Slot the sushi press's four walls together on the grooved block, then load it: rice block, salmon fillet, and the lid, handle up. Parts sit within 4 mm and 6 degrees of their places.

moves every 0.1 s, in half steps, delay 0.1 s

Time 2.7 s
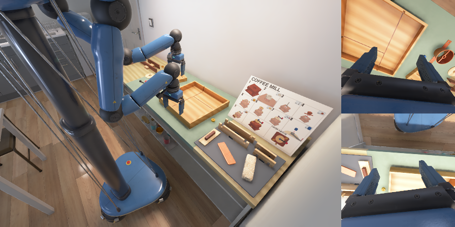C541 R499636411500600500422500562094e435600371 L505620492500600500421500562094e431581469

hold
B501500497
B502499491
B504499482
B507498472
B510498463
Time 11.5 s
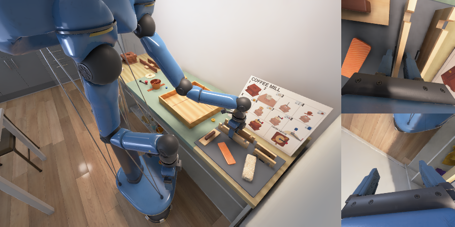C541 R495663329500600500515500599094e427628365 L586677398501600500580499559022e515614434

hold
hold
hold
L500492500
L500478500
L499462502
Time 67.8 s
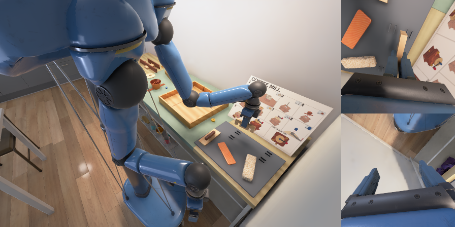C541 R516663301500600500515500599094e449628337 L596656400504600498569499572010e522625421

L455502601497478492500
L455502601498480495500
L455502601500480496500
L454502600501478498500
L453500602503478499500
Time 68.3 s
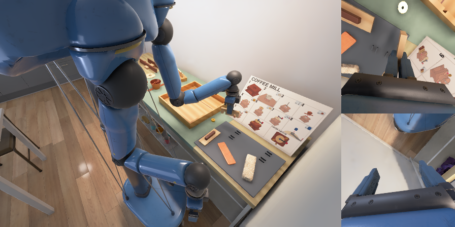C541 R516663301500600500515500599094e449628337 L584656427512599497554497584010e504630431

L454500602503478499500
L454502602503478499500
L454502602503478499500
L454500602503480499500
L453500602502480501500
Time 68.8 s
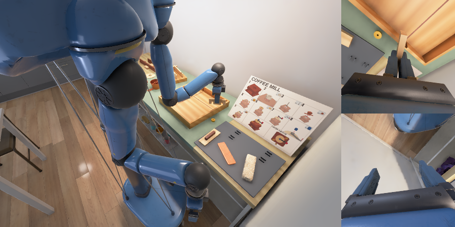C541 R516663301500600500515500599094e449628337 L571656455514599500535495594010e494632433

L453500602504478502500
L454500602504478502500
L454502604504478502500
L454502604502478501500
L452500603501478503500
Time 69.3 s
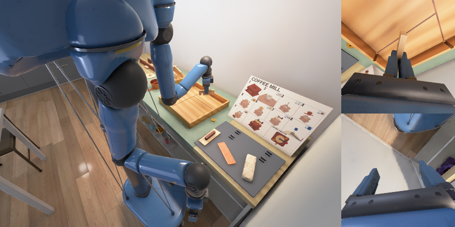C541 R516663301500600500515500599094e449628337 L558656483513599504515494599010e493631435

L452500603501480503500
L453500602501480503500
L454500602498478504500
L454500602497478505500
L453500602496480505500
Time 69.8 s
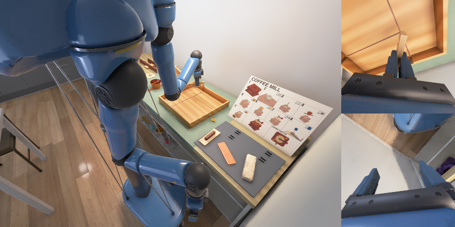C541 R516663301500600500515500599094e449628337 L545656511510599506496495600010e498630446

L451500601494480504500
L451500601493478505500
L452500599488480505500
L452500599487482505500
L454498600487484505500
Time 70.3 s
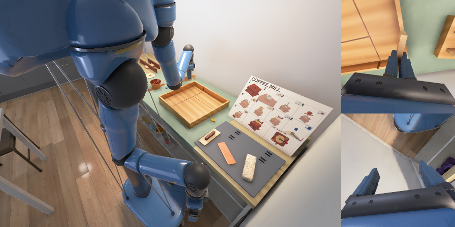C541 R516663301500600500515500599094e449628337 L531656538506600499476502597010e501623468

L454498598487486505500
L454498598492488503500
L454498598500490500500
L459498589503494499500
L465498576502496501500
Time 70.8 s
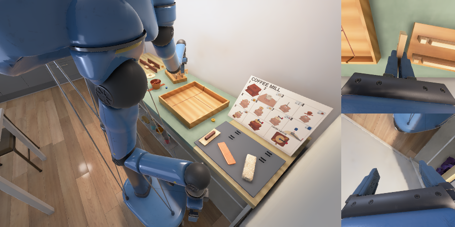C541 R516663301500600500515500599094e449628337 L518656565504599490464511593010e500606493

L475500555
L486500533
L495500515
L500498504
hold
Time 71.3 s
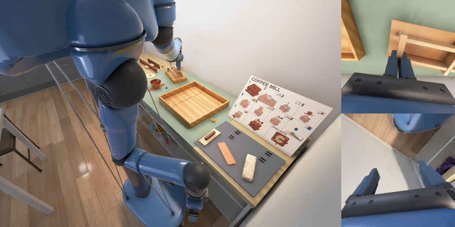C541 R516663301500600500515500599094e449628337 L512656578504599490462510592010e498593504

hold
L500508500
L500516500
L500518500
L502516501
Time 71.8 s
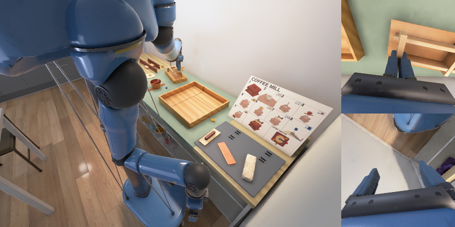C541 R516663301500600500515500599094e449628337 L512658578504599490462510592010e498593505

L500516500
L500518500
L499518502
L499518502
L500518500
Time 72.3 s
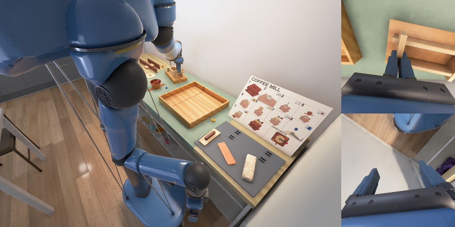C541 R516663301500600500515500599094e449628337 L512663578504599491462510592010e499592506

L500520500
L500520500
L500518500
L500510500
L500504500
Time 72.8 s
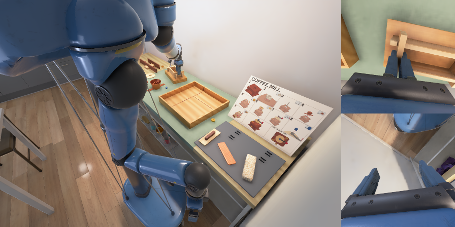C541 R516663301500600500515500599094e449628337 L512668578504599490462510592010e499589507

hold
hold
L499508502505500503500
L499516502511500505500
L499518502513500504500
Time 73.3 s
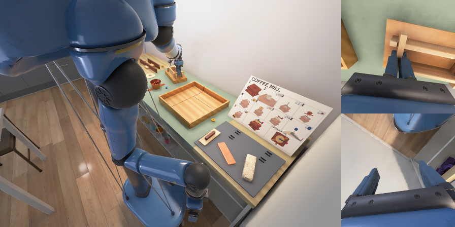C541 R516663301500600500515500599094e449628337 L512669578503600492462508592010e499590506

L500514500512500503500
L500508500
L500508500
hold
hold
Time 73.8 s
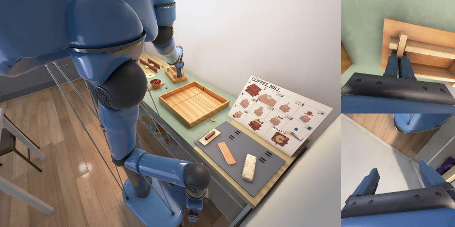C541 R516663301500600500515500599094e449628337 L512671578500600500462500593010e499597501

L500508500500500500540
L500508500499500502540
L500508500499500502540
L500508500500500500540
L500502500500500500530
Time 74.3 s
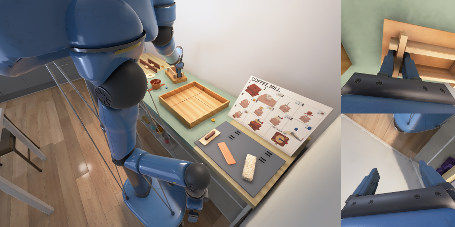C541 R516663301500600500515500599094e449628337 L512672578500600500462500593031e499598501

hold
hold
hold
L500488500
L499474502
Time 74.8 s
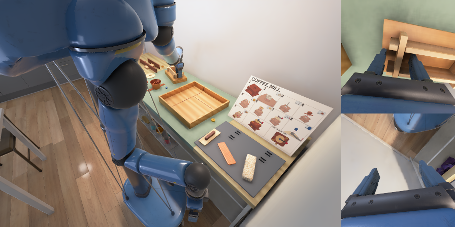C541 R516663301500600500515500599094e449628337 L512672578500600500462500593054e499598501

L502462496
L503454488
L510456469
L520468441500498500500
L530482417
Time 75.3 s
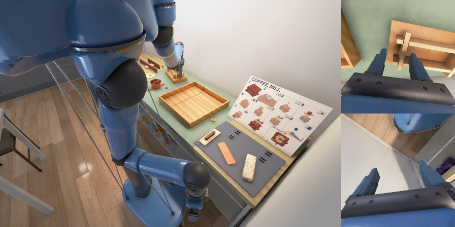C541 R516663301500600500515500599094e449628337 L514661574500600500462500593054e499603496

L534494403498496499500
L536500399498494499500
L536502399498494499500
L536502399497494501500
L536502399499492502500
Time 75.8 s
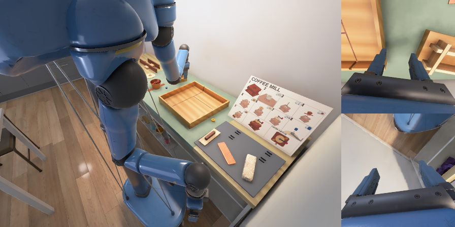C541 R516663301500600500515500599094e449628337 L523660547500600500458500591054e500620475

L536502399501490498500
L536502399504490495500
L538502400506490496500
L538500400504490495500
L535500401503490495500
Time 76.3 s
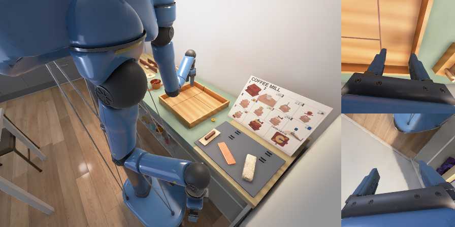C541 R516663301500600500515500599094e449628337 L532660522501600504451497587054e498629452

L535502401502490496500
L538502400500490496500
L538502400498490495500
L536502399497490496500
L536500399497490496500
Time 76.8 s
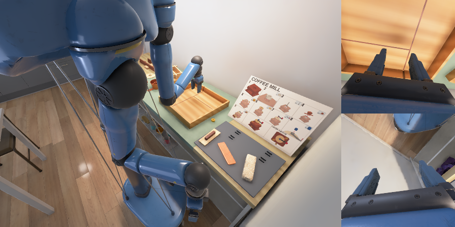C541 R516663301500600500515500599094e449628337 L543660492505600507441498581054e491632435

L536500399495490496500
L537502398495490497500
L537502398495490497500
L538502400495490497500
L538502400495490497500
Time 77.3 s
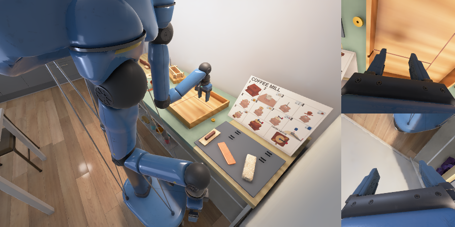C541 R516663301500600500515500599094e449628337 L553660464507600504434501575054e483632428

L538500399495492497500
L537500398494492499500
L537500398494490499500
L538500399494490499500
L538502399494490499500
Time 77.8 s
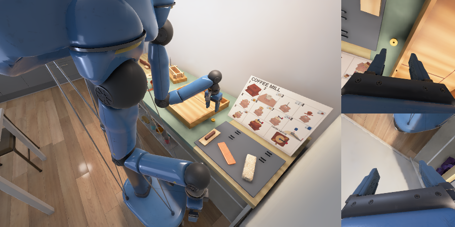C541 R516663301500600500515500599094e449628337 L563660436508600501427505569054e483632431

L538502399496490500500
L537500398495490502500
L537500398495490502500
L537500398496490503500
L537500398498490504500
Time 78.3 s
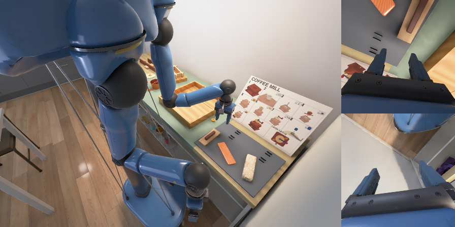C541 R516663301500600500515500599094e449628337 L572660408507600499421506561054e495631429

L537500398498490504500
L537500398499490506500
L536500399501490507500
L536500399501492507500
L537502398500494504500
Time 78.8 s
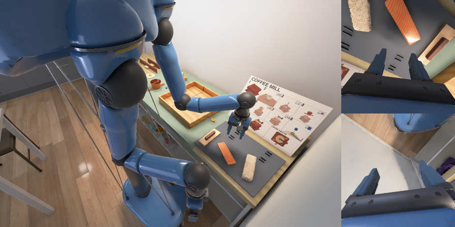C541 R516663301500600500515500599094e449628337 L582660381501600500415501553054e513627418

L537504398500494500500
L538508400
L533514409498498499500
L529520423
L521524443
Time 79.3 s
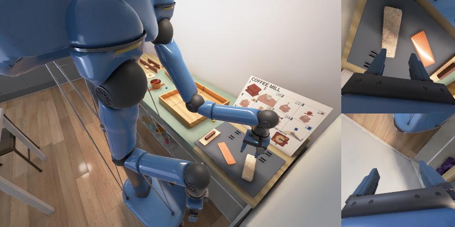C541 R516663301500600500515500599094e449628337 L591663354500600501413499550054e527618402

L511524468
L505516489
L501506498
hold
hold
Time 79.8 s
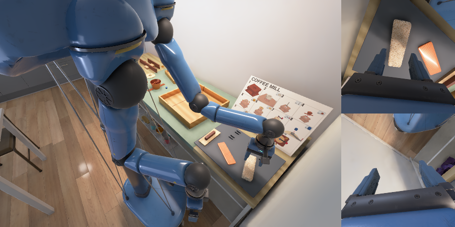C541 R516663301500600500515500599094e449628337 L593667348500600500413500550054e531614397

hold
L503508499
L503516499
L500526500
L498536499
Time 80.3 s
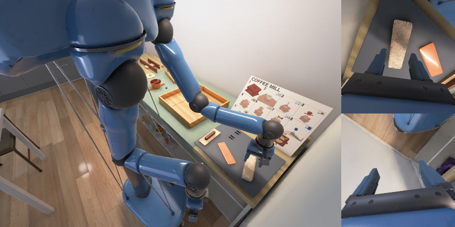C541 R516663301500600500515500599094e449628337 L594670348500600500413500550054e531614397

L497540501
L500534500
L500524500
L500516500
hold
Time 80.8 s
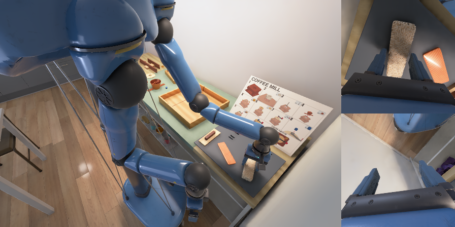C541 R516663301500600500515500599094e449628337 L593679348500600500413500550054e531614397

L500502500
hold
hold
L500498500500498500497
hold
L500500500500500500500
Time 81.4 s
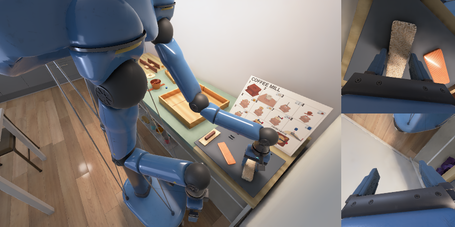C541 R516663301500600500515500599094e449628337 L593679348500600500413500549054e531614397

hold
hold
L500498500500500500497
hold
L500500500500500500497
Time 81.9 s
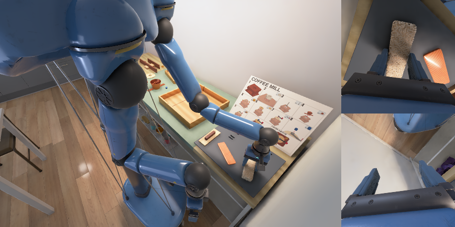C541 R516663301500600500515500599094e449628337 L593679348500600500413500550048e531614397

hold
L500500500500500500497
hold
hold
hold
L500498500500500500497
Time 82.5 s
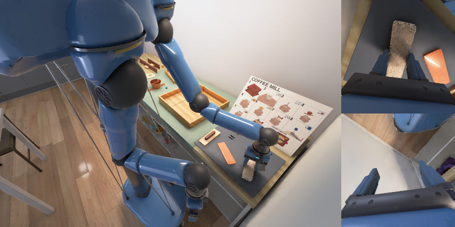C541 R516663301500600500515500599094e449628337 L593679348500600500413500550043e531613397

L500498500500500500496
L500500500500500500508
hold
L500500500500500500508
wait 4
L500488500
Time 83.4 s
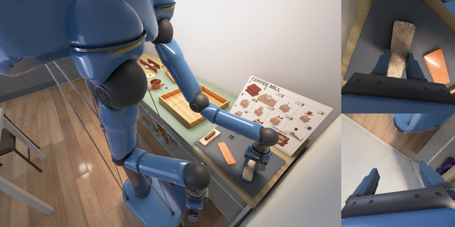C541 R516663301500600500515500599094e449628337 L593679348500600500413500550039e531613397

L499474502
L497452505
L496432513
L488422534
L481424557500498500500
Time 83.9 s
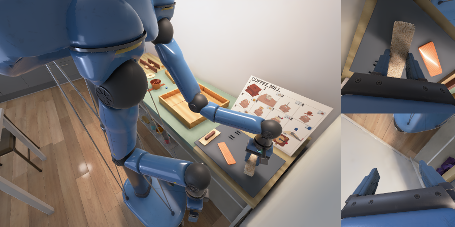C541 R516663301500600500515500599094e449628337 L593667350500600500413500550039e530615398

L476440577500496500500
L471456591499494497500
L470474599496492494500
L471486601493490488500
L471494601495490487500
